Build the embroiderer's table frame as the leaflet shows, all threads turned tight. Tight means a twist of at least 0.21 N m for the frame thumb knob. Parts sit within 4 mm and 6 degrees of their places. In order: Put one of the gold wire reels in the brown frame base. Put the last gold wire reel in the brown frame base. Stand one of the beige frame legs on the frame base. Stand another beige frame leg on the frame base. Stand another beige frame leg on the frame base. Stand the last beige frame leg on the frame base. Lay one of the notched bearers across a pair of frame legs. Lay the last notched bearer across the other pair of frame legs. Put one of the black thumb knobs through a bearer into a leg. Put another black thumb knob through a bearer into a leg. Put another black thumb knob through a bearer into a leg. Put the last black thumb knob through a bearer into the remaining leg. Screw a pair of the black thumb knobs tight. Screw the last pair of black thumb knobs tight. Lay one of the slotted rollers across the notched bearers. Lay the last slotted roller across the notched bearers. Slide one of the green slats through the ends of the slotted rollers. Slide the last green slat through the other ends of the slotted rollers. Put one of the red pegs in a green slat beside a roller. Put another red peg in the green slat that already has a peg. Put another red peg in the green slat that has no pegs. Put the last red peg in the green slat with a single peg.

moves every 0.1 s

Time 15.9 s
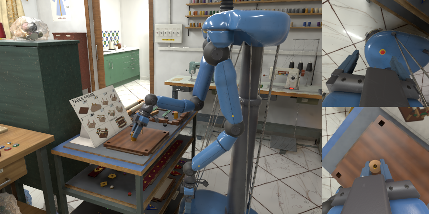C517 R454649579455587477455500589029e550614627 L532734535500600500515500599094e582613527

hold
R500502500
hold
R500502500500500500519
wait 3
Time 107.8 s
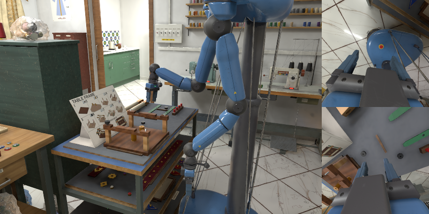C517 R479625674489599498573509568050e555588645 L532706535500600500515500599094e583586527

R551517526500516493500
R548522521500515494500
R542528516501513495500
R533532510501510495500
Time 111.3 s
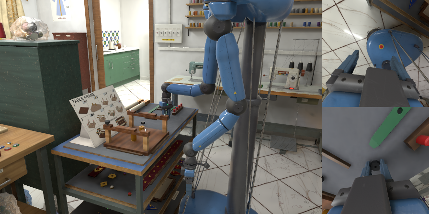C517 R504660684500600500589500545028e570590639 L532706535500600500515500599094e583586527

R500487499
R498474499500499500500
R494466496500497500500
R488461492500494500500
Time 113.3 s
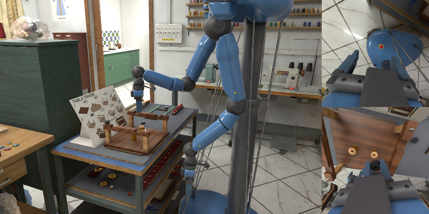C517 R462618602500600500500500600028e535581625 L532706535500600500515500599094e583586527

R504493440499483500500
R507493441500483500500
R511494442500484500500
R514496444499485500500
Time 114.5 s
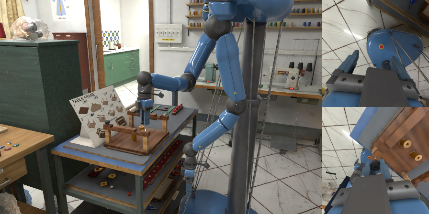C517 R474617549500600499452500587028e532573602 L532706535500600500515500599094e583586527

hold
hold
hold
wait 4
R501505500
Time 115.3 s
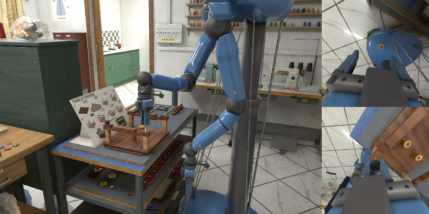C517 R474618549500600499452501588028e533573602 L532706535500600500515500599094e583586527

R501511500501499500500
R501512500
R501509500
R501507501
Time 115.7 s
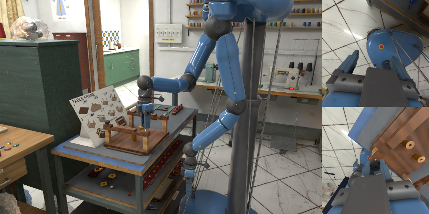C517 R474622549500600500451500587028e533573602 L532706535500600500515500599094e583586527

R501506501
R500506500
R500506500
R500506500
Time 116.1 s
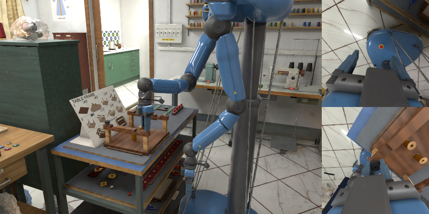C517 R475625549500600500451500587028e533574603 L532706535500600500515500599094e583586527

R500507500
R500504500
hold
hold
R500500500499500501515
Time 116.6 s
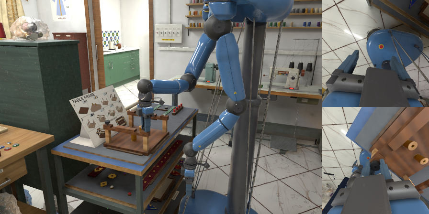C517 R475627549500600501451500587028e533574603 L532706535500600500515500599094e583586527

hold
R500500500500500500500
hold
hold
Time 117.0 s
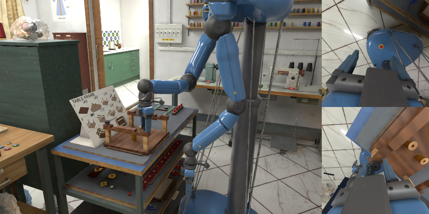C517 R475627549500600500451500587043e534574603 L532706535500600500515500599094e583586527

R500500500
R500494500
R500484500
R496479504
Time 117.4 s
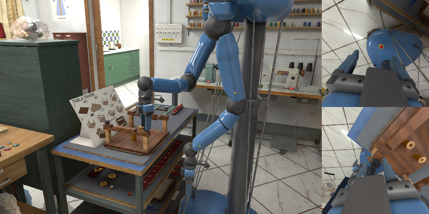C517 R474622550500600500451500587043e533574603 L532706535500600500515500599094e583586527

R490482512501502500500
R482487523501505501500
R474491535501506501500
R470495545501507501500
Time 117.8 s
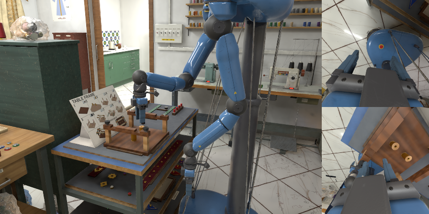C517 R465617562499600501457498590043e530573606 L532706534500600500515500599094e583586527

R469497550501509502500
R472499553501509502500
R475500555501509502500
R477500556501509502503
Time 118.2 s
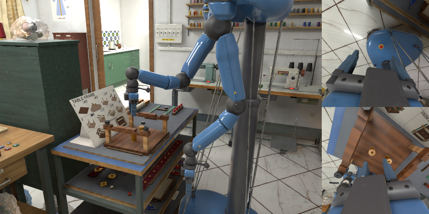C517 R454617583497600503469497595043e526574615 L532706535500600500515500599094e583586527

R479500556501508502500
R483501558501509502500
R486501559501509502500
R489502559501509502500
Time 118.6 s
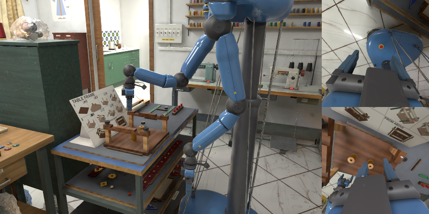C517 R446617609494600504482495598046e525576626 L532706535500600500515500599094e583586527

R491502559501509502500
R495501560501509502500
R498502560501509502500
R501503560501508502500
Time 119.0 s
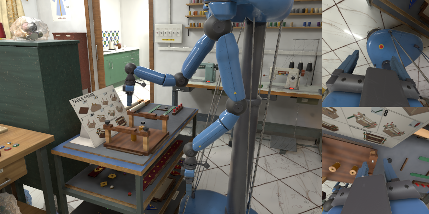C517 R443618639492600506498494600046e526577636 L532706535500600500515500599094e583586527

R504502560501509502500
R508502559501509503500
R511503559501509503500
R514504558501509502500
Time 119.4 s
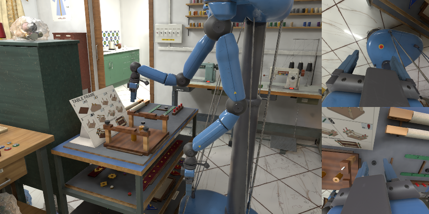C517 R447619666489599508512494599046e530579645 L532706535500600500515500599094e583586527

R517504557501509502500
R520504556500509502503
R523504555500509502500
R525504554501509503500
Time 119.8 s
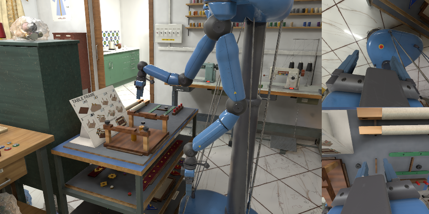C517 R457621691487599509526494596049e535581653 L532706535500600500515500599094e583586527

R528505553501509503500
R532507551500509502500
R534507549500509502500
R536508546500509502500
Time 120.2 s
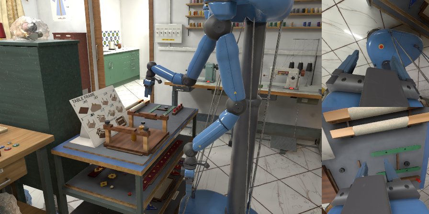C517 R469624711485598511538496593049e542582659 L532706535500600500515500599094e583586527

R538509545500509503500
R540511542500509503500
R542513540501509502500
R542518536501508502500
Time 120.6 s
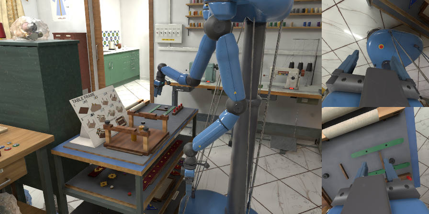C517 R487629730482598513550498586049e549583663 L532706535500600500515500599094e583586527

R541523531500508502500
R535526525500506502500
R525529517500504501500
R515527509500503500500
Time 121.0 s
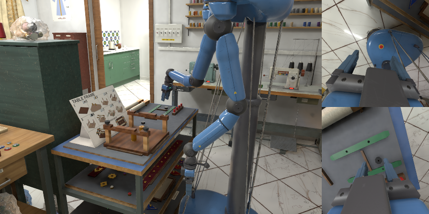C517 R503643742481597514559500581049e555584665 L532706535500600500515500599094e583586527

R507519504
R502511501
R500505500
R500502500
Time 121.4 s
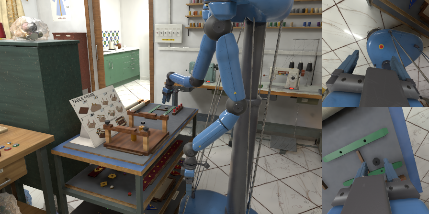C517 R504647743481597514559500581049e556584665 L532706535500600500515500599094e583586527

hold
hold
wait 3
R501508500500501501500
R501517500
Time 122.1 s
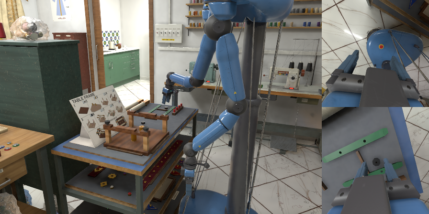C517 R504648743481597515559500581049e556584665 L532706535500600500515500599094e583586527

R501521499
R501521500
R500517500
R500512500
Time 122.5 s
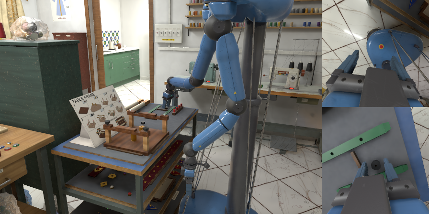C517 R504658743480597514560500580049e555583667 L532706535500600500515500599094e583586527

R500506499
R501502499
hold
R500500500500500500460
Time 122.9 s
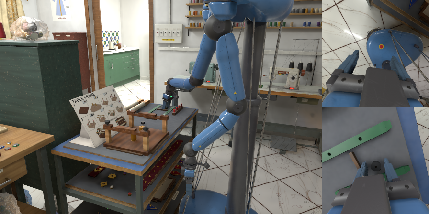C517 R504659742480597515560500580049e555583667 L532706535500600500515500599094e583586527

R500500500500500500460
R500499500500500500460
R500499500500500500460
R500500500500500500470
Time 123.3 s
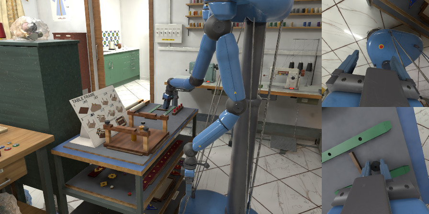C517 R504659743480597515560500580028e555583667 L532706535500600500515500599094e583586527

hold
hold
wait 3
R499489499
R495478497500499500500
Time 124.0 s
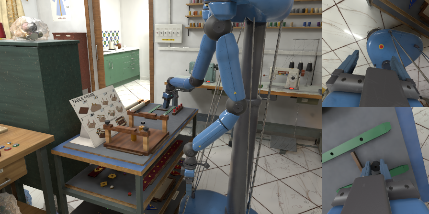C517 R504656742480597515560500580028e555584666 L532706535500600500515500599094e583586527

R485475490500497500500
R474476482500495500500
R464477474499492499500
R458478468499490499500
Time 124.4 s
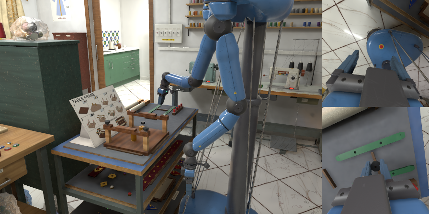C517 R491645733480597512552500586028e553584663 L532706535500600500515500599094e583586527

R457479464500490500500
R458480461500490500500
R461481458499490500500
R463481456499490500500
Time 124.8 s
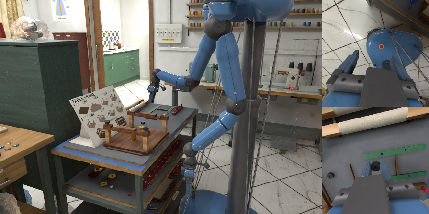C517 R475638717479597510540500592028e547584659 L532706535500600500515500599094e582586527

R465481455499489500500
R467482453499489500500
R469483451499490500500
R471483450500490500500
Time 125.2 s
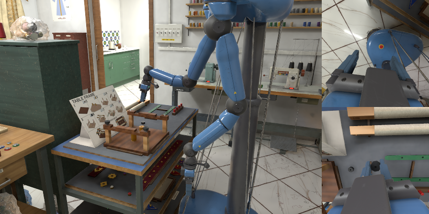C517 R458629694478597505522500597028e542583654 L532706535500600500515500599094e583586527

R474483448500490501500
R477483447499490501500
R480484446499490500500
R483484445500489500500
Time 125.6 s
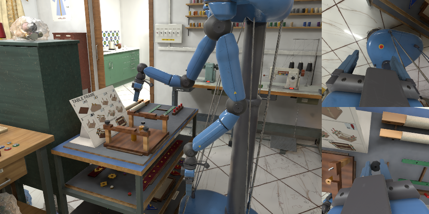C517 R448621669477597502507500600028e537582648 L532706535500600500515500599094e583586527

R486485444500489501500
R488486444499490501500
R492488448499491501500
R495490453500492501500
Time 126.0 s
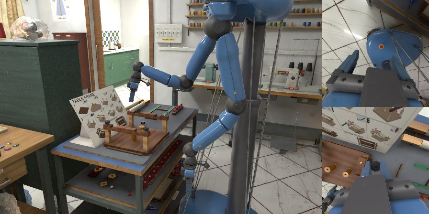C517 R444616648476597499493500600028e535582641 L532706535500600500515500599094e583586527

R497494461500493500500
R498498470499495500500
R499502481499497500500
R500505490500498500500
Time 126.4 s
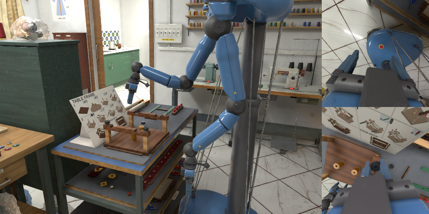C517 R443615634476597496485500599028e534581637 L532706535500600500515500599094e583586527

R500504496
R500501498
R500500499
hold
hold
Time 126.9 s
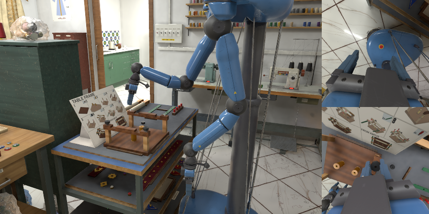C517 R443616633476597496485500599028e534582637 L532706535500600500515500599094e583586527

hold
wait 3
R502505501
R503511501499499501500
R502512501
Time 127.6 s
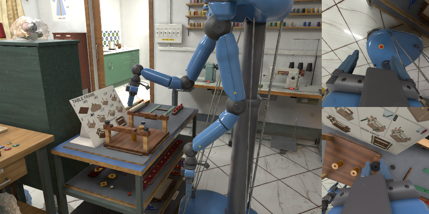C517 R444619633475597495484501599028e535582637 L532706535500600500515500599094e583586527

R502510501
R501508500
R500506500
R500506500
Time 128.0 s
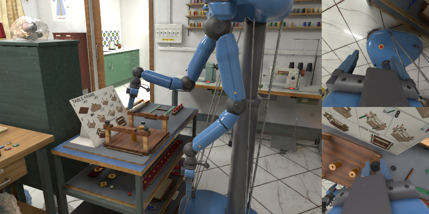C517 R444623633475597495484501599028e537583637 L532706535500600500515500599094e583586527

R500506500
R500506500
R500507500
hold
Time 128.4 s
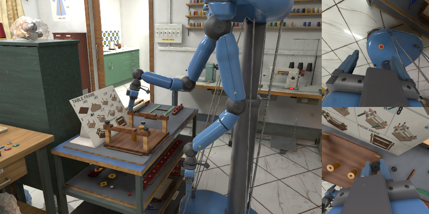C517 R444626633475597495484501599028e537583637 L532706535500600500515500599094e583586527

R500501500
hold
hold
R500501500500500500515
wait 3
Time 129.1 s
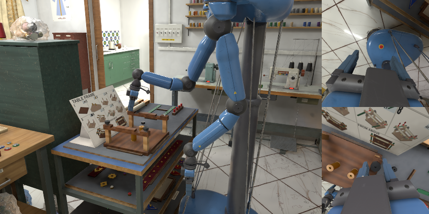C517 R444626633475597495484501599042e537583637 L532706535500600500515500599094e583586527

hold
hold
R501493500
R502481500
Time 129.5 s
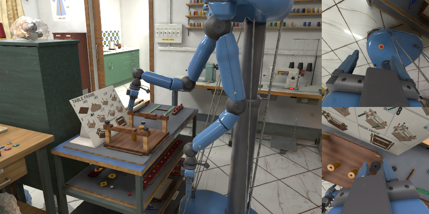C517 R444624633475597495484501599043e537583637 L532706535500600500515500599094e583586527

R504473503
R507472506
R511481512500501500503
R516495520500503500500
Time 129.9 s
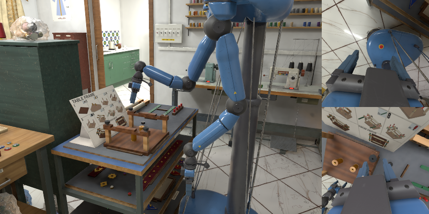C517 R448614637475597496485501599043e538583638 L532706535500600500515500599094e583586527

R520510529500504499505
R524524536500504499500
R524537536500504500500
R520546531501504500500
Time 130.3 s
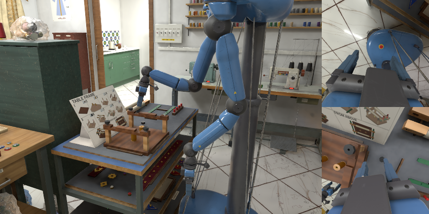C517 R458627652475597497491501600048e548587641 L532706535500600500515500599094e583586527

R514548523
R508545513500501500500
R504537505500501500503
R502524502
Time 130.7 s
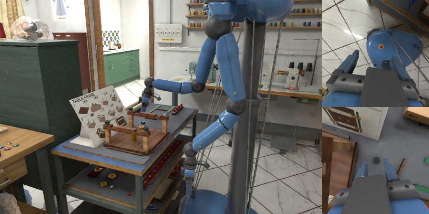C517 R461645657476597498493501600048e554588642 L532706535500600500515500599094e583586527

R501513500
R500506500
hold
R500500500
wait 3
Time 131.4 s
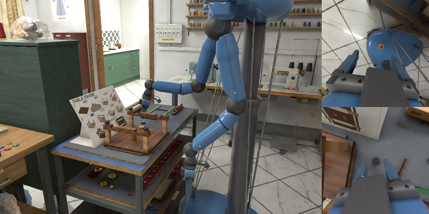C517 R462647658475597498493500600051e554588642 L532706535500600500515500599094e583586527

hold
R500508500500499500500
R500517500
R500520500500499499500
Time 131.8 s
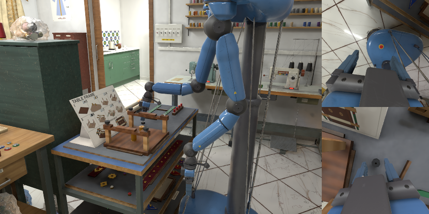C517 R462651657476597498492500600051e554588642 L532706535500600500515500599094e583586527

R500520499
R500517499
R501513500
hold
